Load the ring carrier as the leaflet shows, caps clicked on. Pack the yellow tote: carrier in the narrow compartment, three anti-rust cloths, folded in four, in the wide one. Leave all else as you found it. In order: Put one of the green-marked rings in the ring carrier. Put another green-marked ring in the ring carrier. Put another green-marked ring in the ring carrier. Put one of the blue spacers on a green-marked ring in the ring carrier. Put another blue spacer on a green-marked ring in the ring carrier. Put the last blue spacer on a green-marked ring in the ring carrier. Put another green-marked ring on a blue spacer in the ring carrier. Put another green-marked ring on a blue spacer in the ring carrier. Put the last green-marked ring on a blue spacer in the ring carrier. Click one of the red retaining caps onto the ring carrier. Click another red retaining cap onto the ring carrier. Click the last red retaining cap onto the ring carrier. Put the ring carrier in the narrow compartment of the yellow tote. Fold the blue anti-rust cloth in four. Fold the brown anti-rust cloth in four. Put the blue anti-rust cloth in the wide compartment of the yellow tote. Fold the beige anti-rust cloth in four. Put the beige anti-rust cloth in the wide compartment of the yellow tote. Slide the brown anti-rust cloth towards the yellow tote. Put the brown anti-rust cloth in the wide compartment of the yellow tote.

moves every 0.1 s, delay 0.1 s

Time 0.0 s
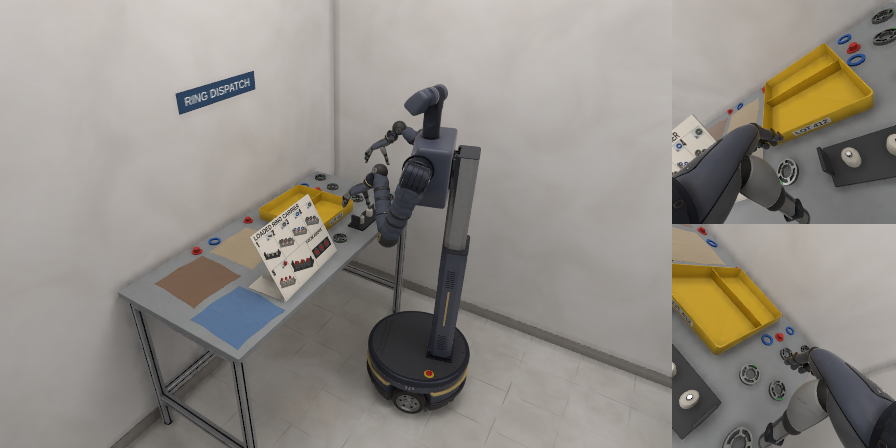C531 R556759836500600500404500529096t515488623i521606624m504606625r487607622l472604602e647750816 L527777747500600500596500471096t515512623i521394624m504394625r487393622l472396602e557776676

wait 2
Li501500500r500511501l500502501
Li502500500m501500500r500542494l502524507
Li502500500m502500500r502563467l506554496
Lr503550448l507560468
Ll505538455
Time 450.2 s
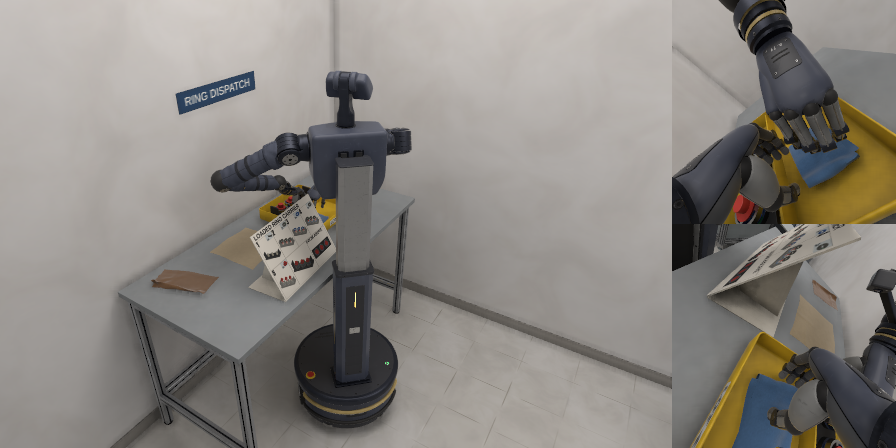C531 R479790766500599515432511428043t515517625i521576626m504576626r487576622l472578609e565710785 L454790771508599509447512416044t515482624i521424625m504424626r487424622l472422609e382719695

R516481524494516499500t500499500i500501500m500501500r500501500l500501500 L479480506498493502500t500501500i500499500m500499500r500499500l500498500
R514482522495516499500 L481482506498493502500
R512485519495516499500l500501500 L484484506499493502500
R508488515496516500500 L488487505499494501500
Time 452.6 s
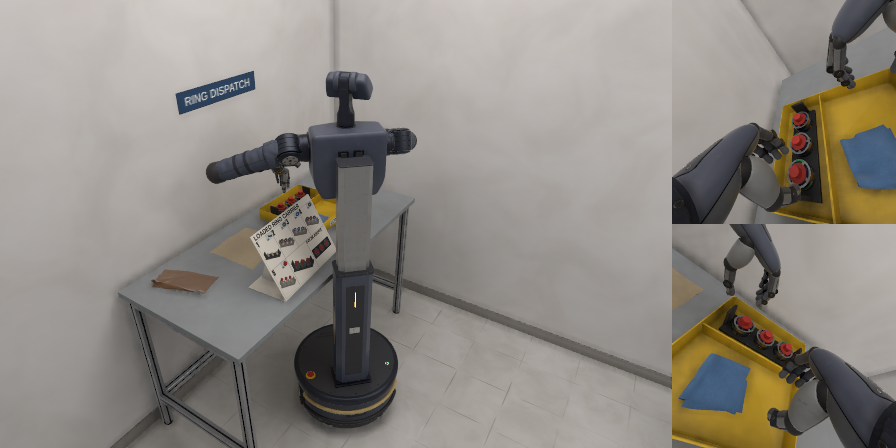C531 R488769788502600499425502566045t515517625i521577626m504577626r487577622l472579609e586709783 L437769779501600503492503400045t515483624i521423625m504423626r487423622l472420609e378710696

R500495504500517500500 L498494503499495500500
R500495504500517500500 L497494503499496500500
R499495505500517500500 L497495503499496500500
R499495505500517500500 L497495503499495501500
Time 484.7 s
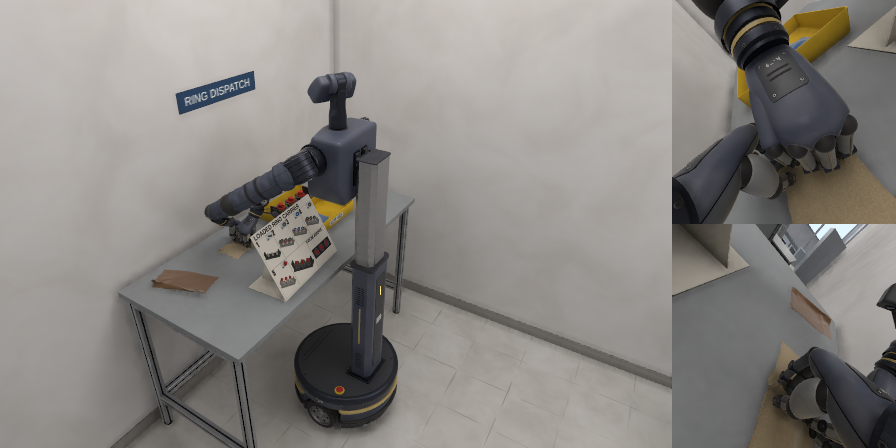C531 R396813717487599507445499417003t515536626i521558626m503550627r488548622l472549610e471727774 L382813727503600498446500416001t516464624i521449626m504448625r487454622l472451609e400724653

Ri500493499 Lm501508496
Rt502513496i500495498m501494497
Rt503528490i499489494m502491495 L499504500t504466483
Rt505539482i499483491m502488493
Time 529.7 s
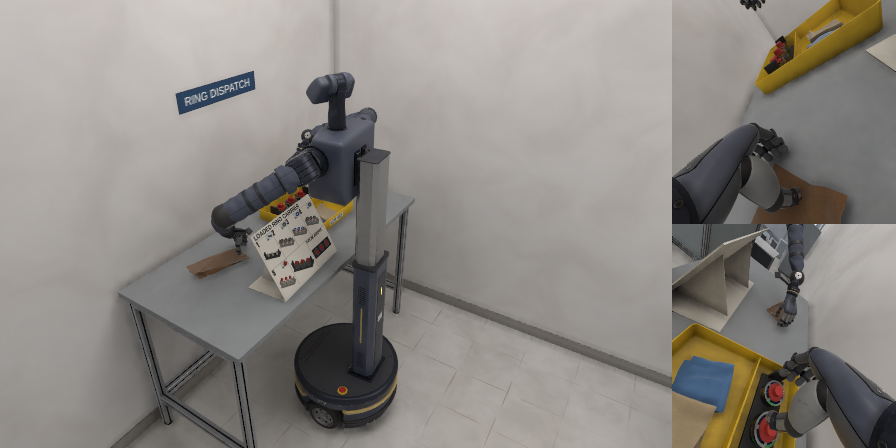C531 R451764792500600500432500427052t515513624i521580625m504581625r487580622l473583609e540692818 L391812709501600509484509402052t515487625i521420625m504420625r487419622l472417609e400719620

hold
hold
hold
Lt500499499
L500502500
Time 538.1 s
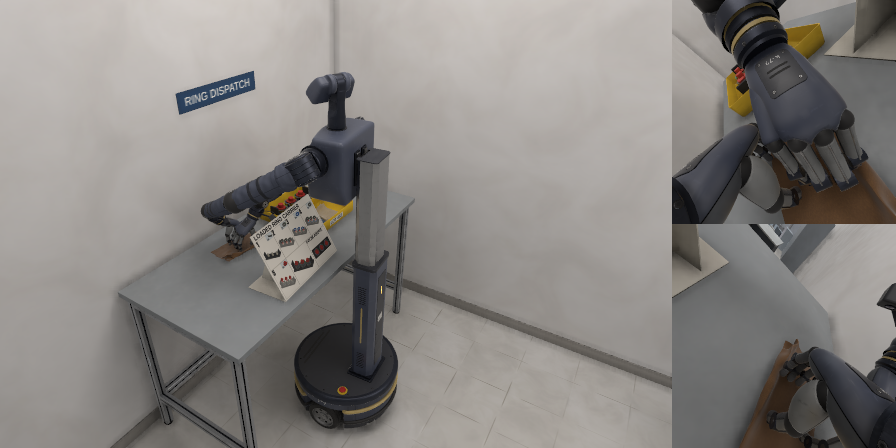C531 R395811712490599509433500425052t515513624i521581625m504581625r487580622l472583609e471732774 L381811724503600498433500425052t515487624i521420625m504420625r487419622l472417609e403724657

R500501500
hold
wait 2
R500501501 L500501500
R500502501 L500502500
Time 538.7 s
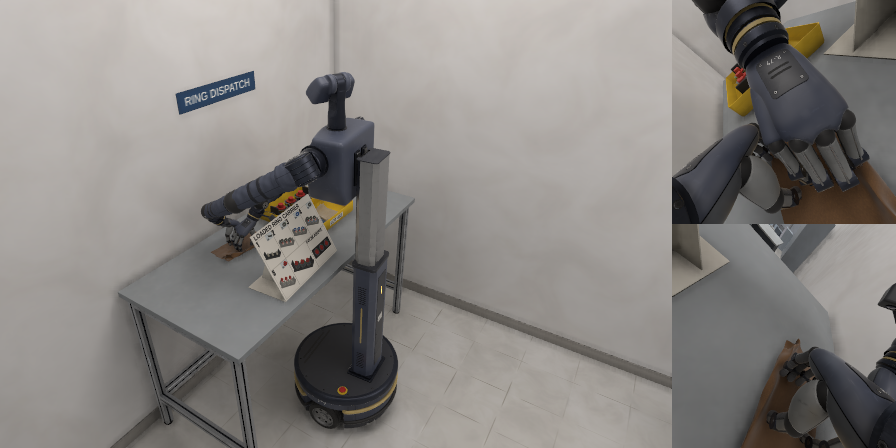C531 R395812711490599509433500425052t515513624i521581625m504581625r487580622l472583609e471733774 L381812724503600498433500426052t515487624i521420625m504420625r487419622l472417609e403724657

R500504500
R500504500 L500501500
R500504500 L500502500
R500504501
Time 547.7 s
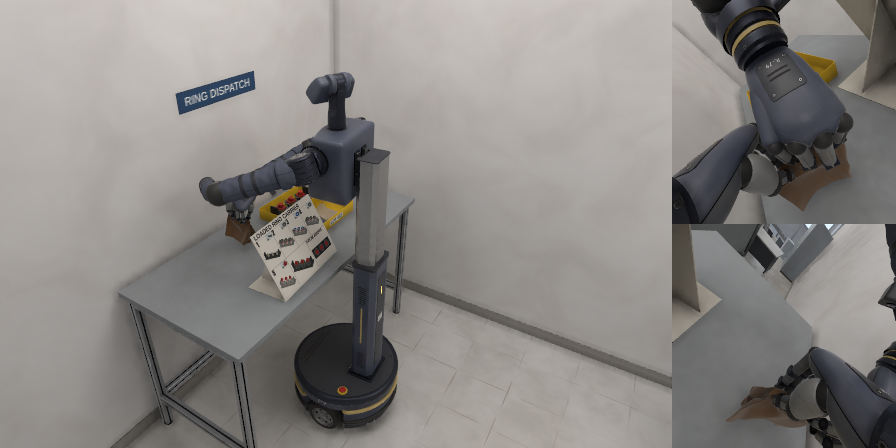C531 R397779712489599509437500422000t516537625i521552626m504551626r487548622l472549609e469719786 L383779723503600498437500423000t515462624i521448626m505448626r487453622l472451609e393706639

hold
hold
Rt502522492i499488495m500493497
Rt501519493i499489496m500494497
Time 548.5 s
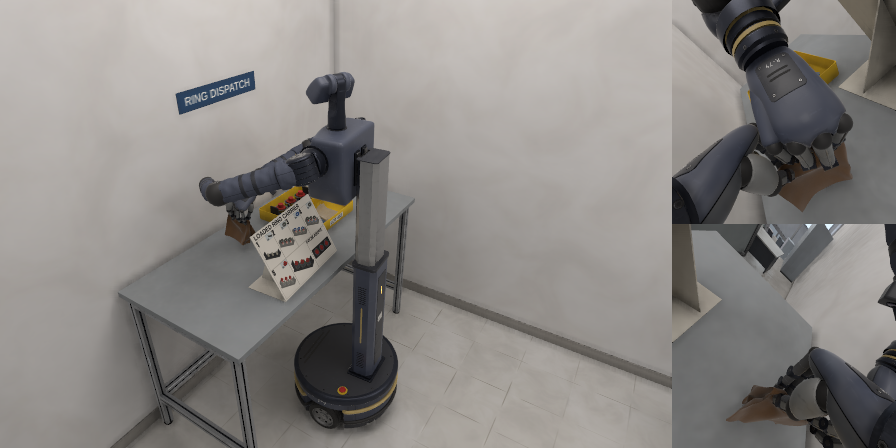C531 R397779712489599509437500422000t516537625i521552626m504550626r487548622l472549609e470719786 L383779723503600498437500422000t515462624i521448626m505448626r487453622l472451609e393706639

hold
hold
hold
hold
R501497500500498500500 L500497500500499500500
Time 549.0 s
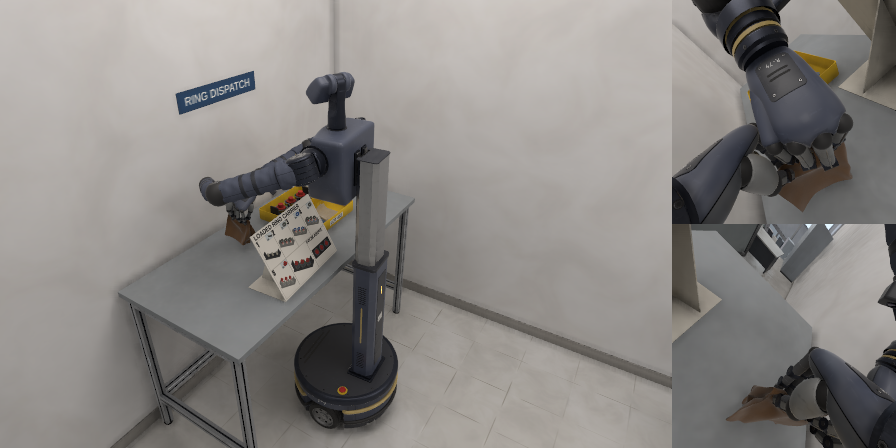C531 R397779712489599509437500422000t516537625i521552626m504550626r487548622l472549609e470719786 L383779723503600498437500422000t515462624i521448626m505448626r487453622l472451609e393706639

R502494500500497500500 L501494499500498500500
R504491501500495500500 L502490498500495500500
R506487501500493499500 L504487497500493500500
R507482501500490499500 L505482496500491500500
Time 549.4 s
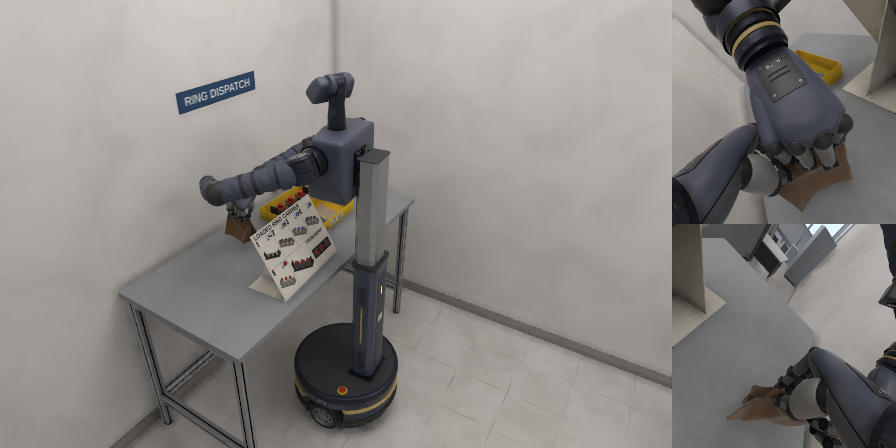C531 R399776712488599508442500419000t516537625i521552626m504550626r487548622l472549609e469718787 L384776723503600498442500419000t515462624i521448626m505448626r487453622l472451609e392704637

R509478501500488500500 L505479494500489500500
R510476502500487500500 L505476494500487500500
R510475502500487500500 L506475494500486500500e498480480
R510476502500487499500 L507475494500487500500e499480481
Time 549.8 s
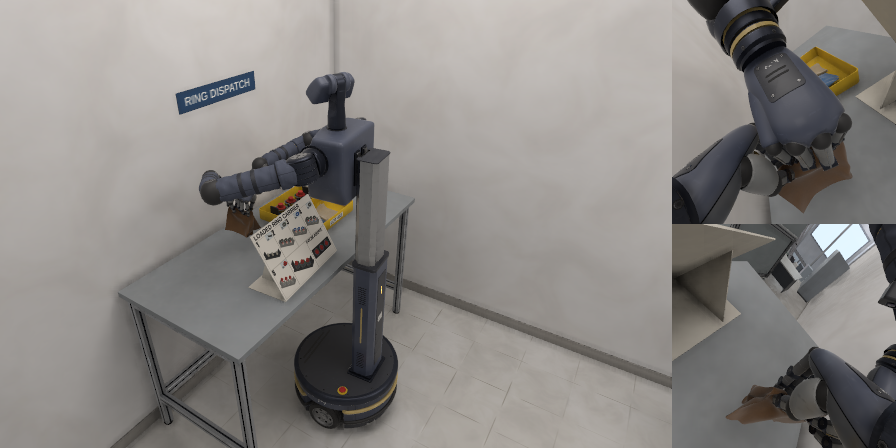C531 R402767713487599506457500410000t516537625i521552626m504550626r487548622l472549609e469712791 L386766720503600498457500410000t515462624i521448626m505448626r487453622l472451609e391699628

R509477502500487499500 L506477494500488500500e500482483
R507481501500489499500 L505481495500490500500e500484488
R506485501500492500500 L504485497500492499500
R504489501500495500500 L502489498500494499500
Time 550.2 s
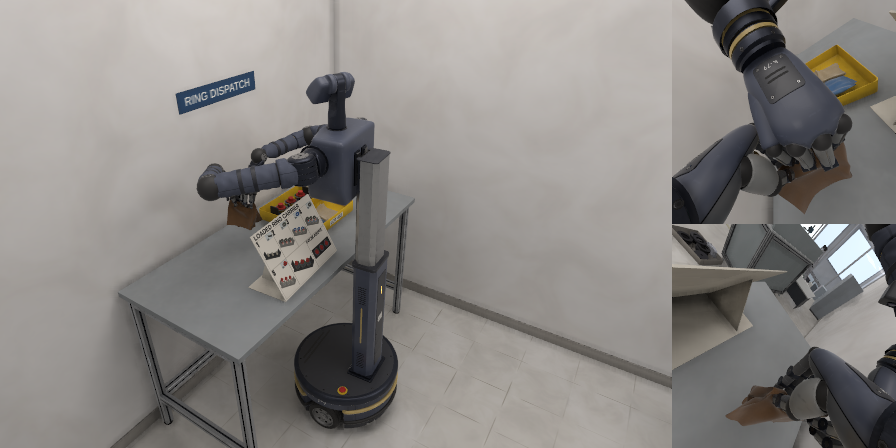C531 R406758713487599504473500404000t516537625i521552626m504550626r487548622l472549609e469706794 L389757718503600499472500404000t515462624i521448626m505448626r487453622l472451609e391691621

R503493501500496499500 L501493498500496500500
L501497499
hold
R500500500
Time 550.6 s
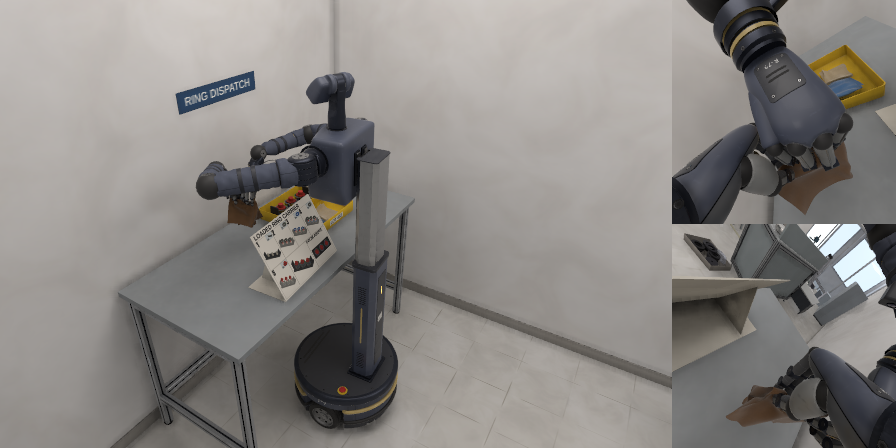C531 R407755714487599503478500402000t516537625i521552626m504550626r487548622l472549609e469705794 L389755718503600499477500403000t515462624i521448626m505448626r487453622l472451609e391688619

hold
hold
hold
hold
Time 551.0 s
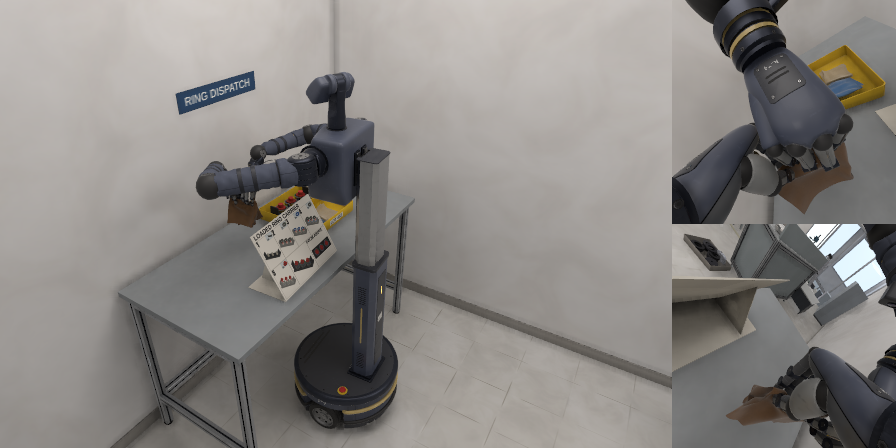C531 R407755714487599503478500402000t516537625i521552626m504550626r487548622l472549609e469705794 L389755718503600499477500403000t515462624i521448626m505448626r487453622l472451609e391688619

hold
hold
B500500495
B500500485
B500500473
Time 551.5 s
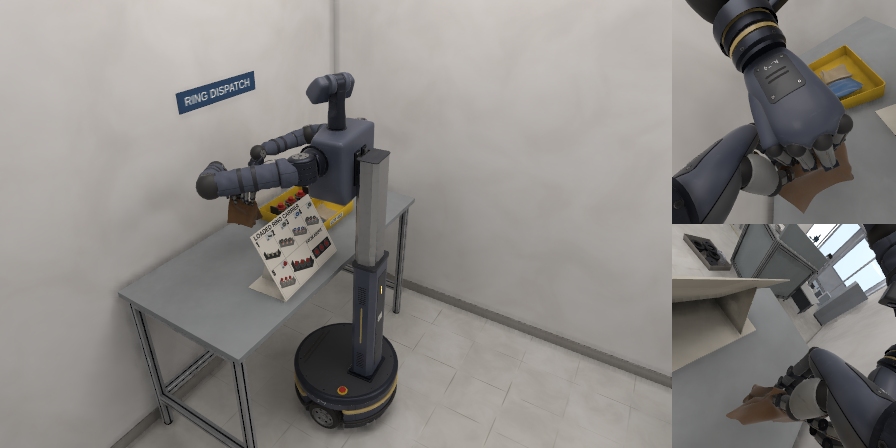C531 R407755714487599503478500403000t516537625i521552626m504550626r487548622l472549609e469705794 L389755718503600499477500403000t515462624i521448626m505448626r487453622l472451609e391688620

R501500502 B500500461
L501500502 B500500451
R502500503 L501500502 B500500442
B500500435
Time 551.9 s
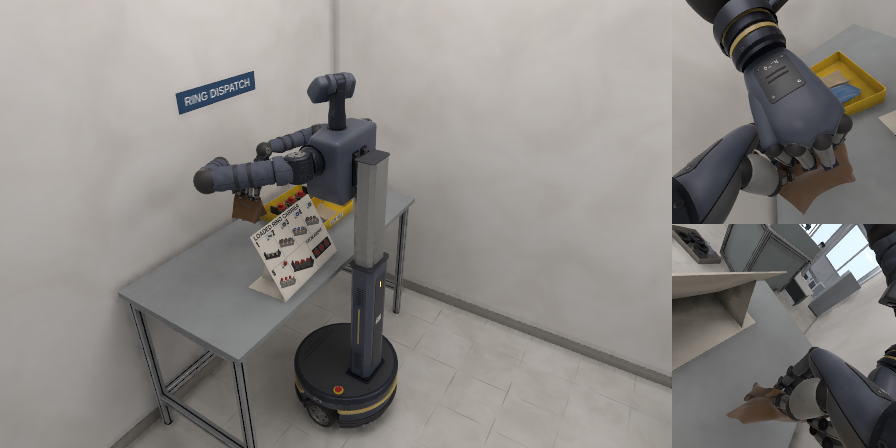C531 R411755725488599505467500405000t516537625i521552626m504550626r487548622l472549609e482705798 L394755731503600499466500406000t515462624i521448626m505448626r487453622l472451609e385688633

L501499501 B500500429
B500500425
B500500422
B500500421
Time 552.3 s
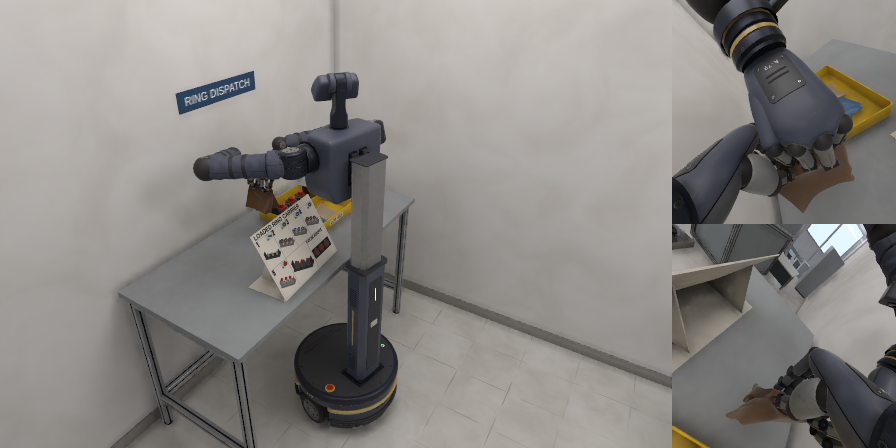C531 R423755746489599507449500414000t516537625i521552626m504550626r487548622l472549609e508705803 L408755755503600498448500415000t515462624i521448626m505448626r487453622l472451609e379688661

R501500500500501500500 B500500422
B500500425
B500500429
B500500436
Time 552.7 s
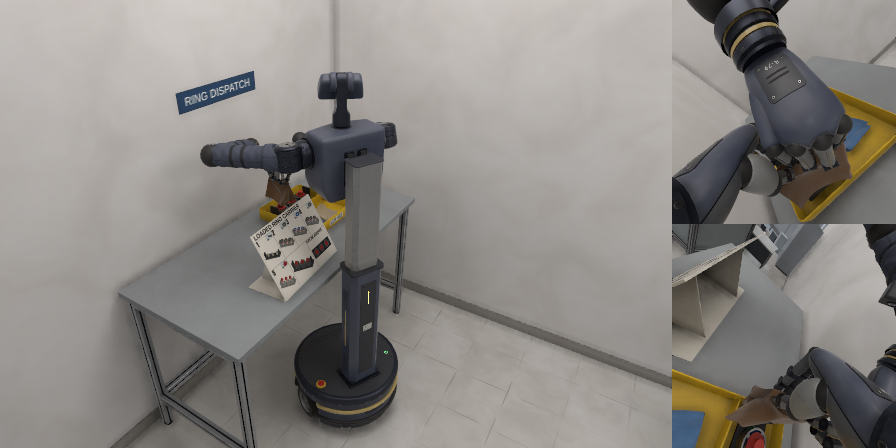C531 R441755765491599509430500429000t515537625i521552626m504550626r487548622l472549609e536705801 L428755778502600497429500429000t515462624i521448626m505448626r487453622l472451609e378688693

B500500444
R499500499 L499500499 B500500454
B500500464
L498500499 B500500475
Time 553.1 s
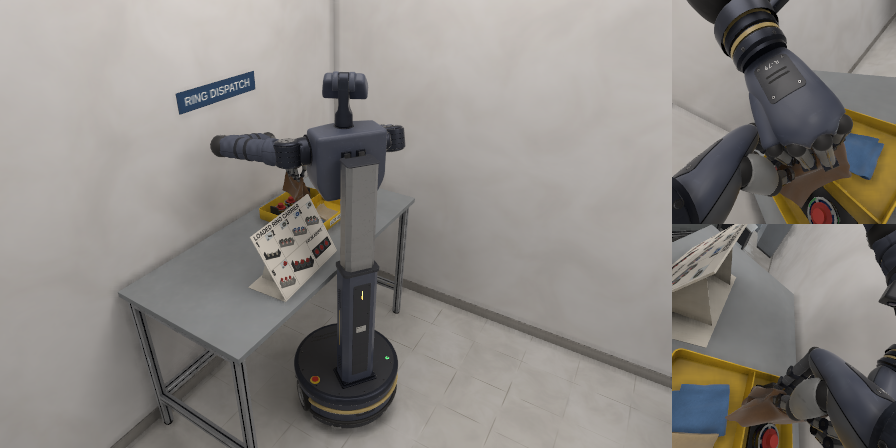C531 R457755776492599511418500442000t515537625i521552626m504550626r487548622l472549609e557705795 L446755791502600497418500442000t515462624i521448626m505448626r487453622l472451609e382688716

R499499499500500500500 B500500486
L498500499
R499500499
R499500499t502522492i499487495m501493497
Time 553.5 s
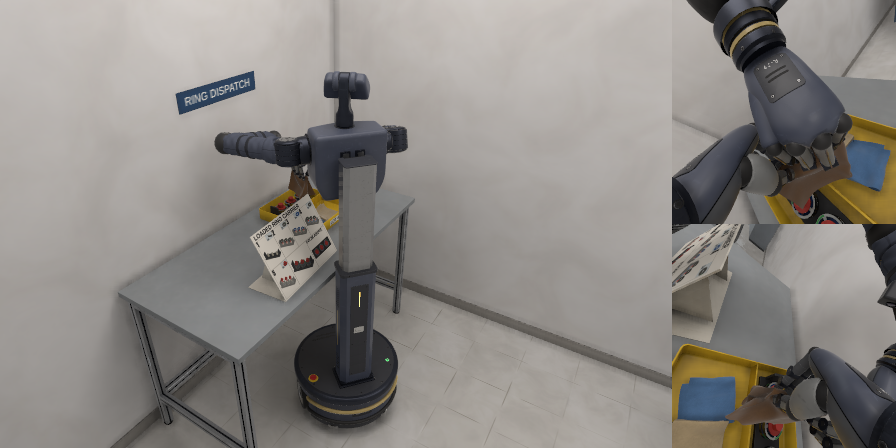C531 R461755779493599511416500446000t515537625i521552626m504550626r487548622l472549609e562705793 L452755794502600497416500446000t515462624i521448626m505448626r487453622l472451609e384688722

Rt502526490i499485494m501492496
Rt503529488i498484493m501491496
Rt503533485i496482492m500489495
Rt503529487i494485493m500490495
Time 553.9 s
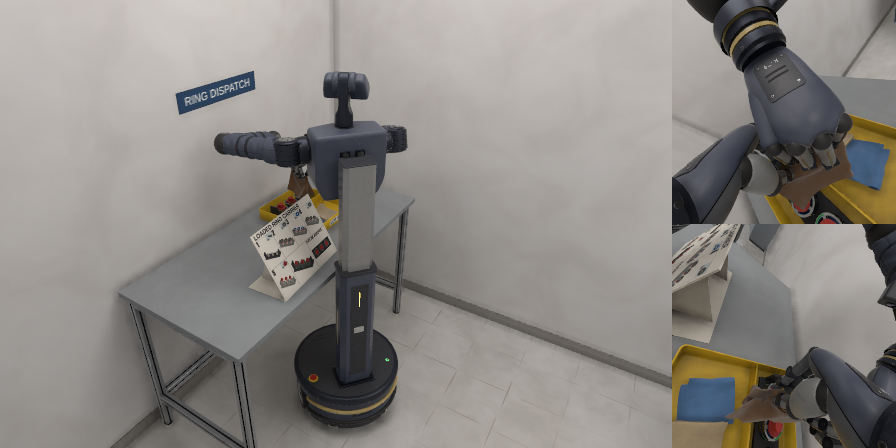C531 R461755779493599511416500446000t516538625i525550626m505551626r487548622l472549609e562705793 L451755794502600497416500446000t515462624i521448626m505448626r487453622l472451609e384688722

Rt503532484i493484492m501488494
Rt504535482i493481491m503488494
Rt505537481
Ri494480490
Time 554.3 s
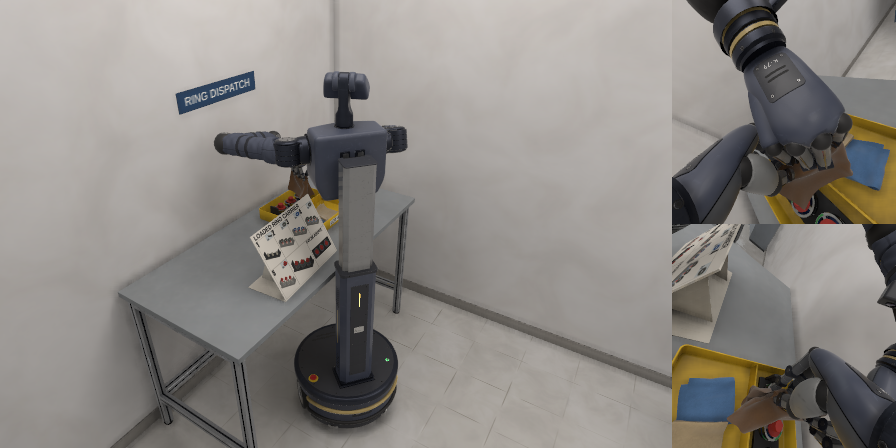C531 R461755779493599511416500446000t514539625i525550626m501550626r487548622l472549609e562705793 L451755794502600497416500446000t515462624i521448626m505448626r487453622l472451609e384688722

Ri495479490m504488494
Rt506537481i496478489
hold
hold
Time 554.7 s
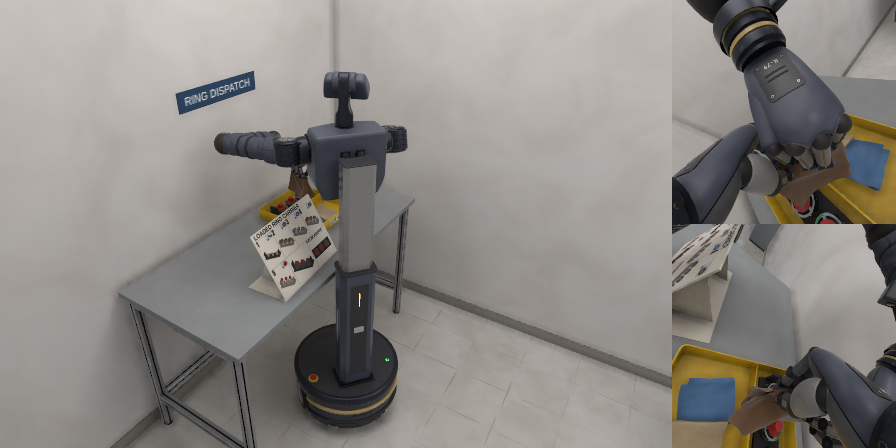C531 R461755779493599511416500446000t514540624i522551626m501549626r487548622l472549609e562705793 L451755794502600497416500446000t515462624i521448626m505448626r487453622l472451609e384688722

hold
hold
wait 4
R503500502500499500500 L503500502500499500500
R507500505500498500500 L506500504500498500500
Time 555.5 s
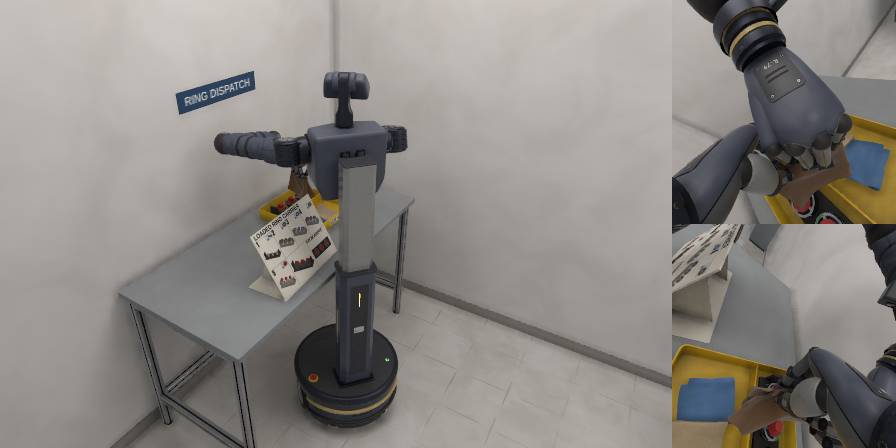C531 R461755779493599511416500446000t514540624i522551626m501550626r487548622l472549609e562705793 L451755794502600497416500446000t515462624i521448626m505448626r487453622l472451609e384688722

R514501509500497500500 L511501507500497500500
R520501512500496500500 L517501511500496500500
R525502516500495500500 L523501514500494500500
R529502520500493500500 L526502517500493500500
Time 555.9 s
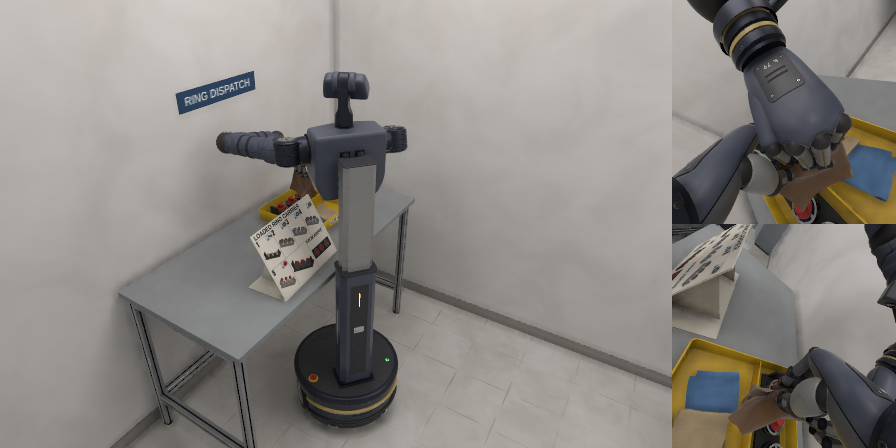C531 R466755782492599511418500442000t514540624i522552626m501550626r487548622l472549609e567705792 L456755797502600497418500443000t515462624i521448626m505448626r487453622l472451609e386688726

R532502522500492500500 L528502518500493500500e519496524
R533502522500492500500t505533484i497479490 L529502518500492500500
R533502521500493500500t504527488i498483492m503490495 L529502518501492500500
R533502521500493499500t503519494i498487495m503493497 L528503518501492501500
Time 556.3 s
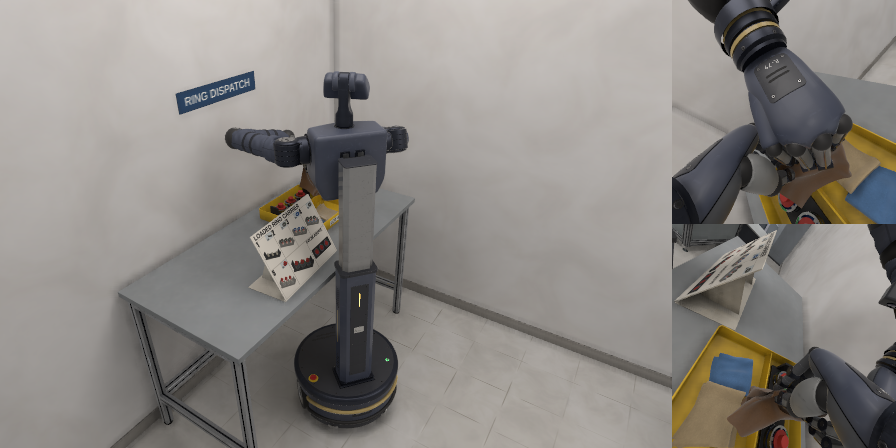C531 R479756791491599510425500433000t514540625i522551626m502549626r487548622l472549609e577706791 L468756804503600497425500434000t515462624i521448626m505448626r487453622l472451609e394687736

R532503522500493499500e516496497 L528502518501493500500
R530504522500493499500t503519493e514496497 L526503519500493500500
R527506521500494500500e511499497 L524506519500494500500
R525507521499494500500e507500498 L522507518501495500500
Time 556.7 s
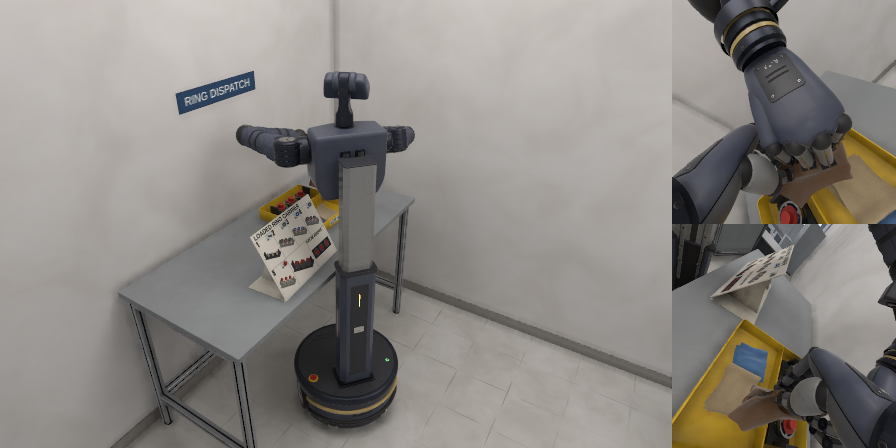C531 R493758801490599509433500426000t514540625i521552626m503551627r487548622l472549609e584705789 L479757812503600497433500426000t515462624i521448626m505448626r487453622l472451609e404688745

R523509521500495499500 L520509518501495500500
R521509520500496499500 L519510518500496500500
R520510519500497500500 L518510518500496500500
R519511520500497500500 L518510518501496500500e526507512
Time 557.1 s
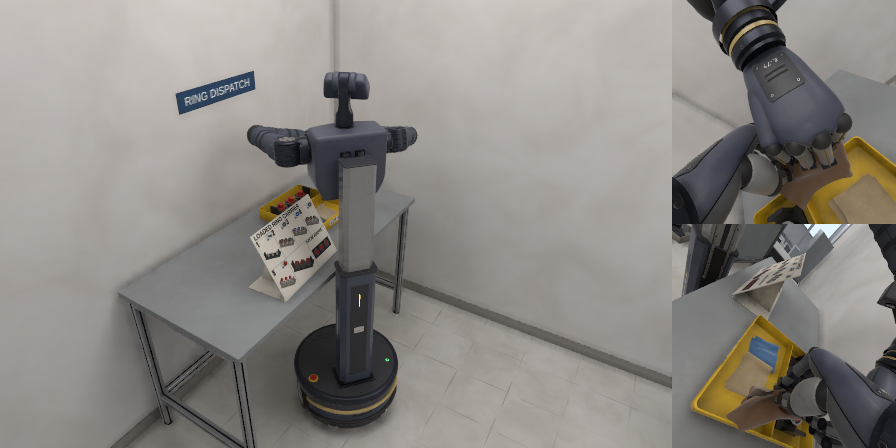C531 R503761810489599508439500421000t514540625i521552626m504550627r487548622l472549609e587705788 L489761820503600497438500422000t515462624i521448626m505448626r487453622l472451609e415691751

R519511520500497499500 L518510518501497500500e526505511
R519511520500497499500 L517511518501497500500
R518511519501497500500 L517511517500497500500
R517511518501497500500 L516511517500497500500
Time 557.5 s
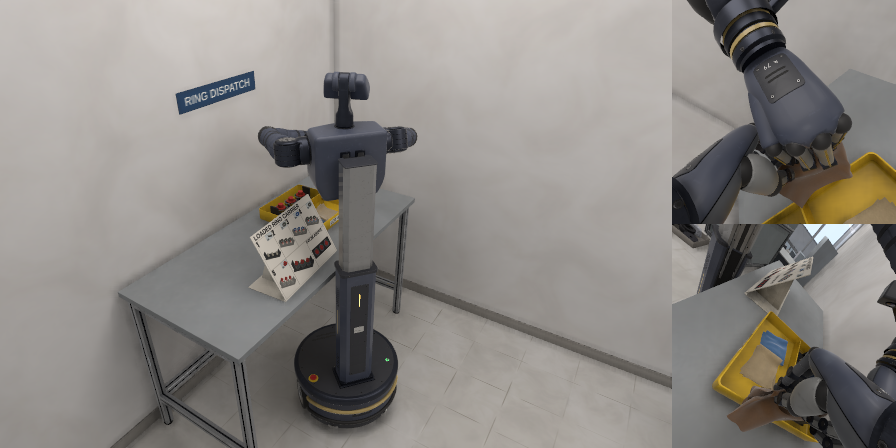C531 R511766818489599507443500418000t514539625i521552626m504550627r487548622l472549609e586707788 L496766828503600498442500418000t515462624i521448626m505448626r487453622l472451609e426694756

R515513515500497499500 L513513514501497500500
R512515513500498499500 L511514512
R508517509501499499500 L508517509502499500500e516521497
R506518506 L505518506502499499500e512525495
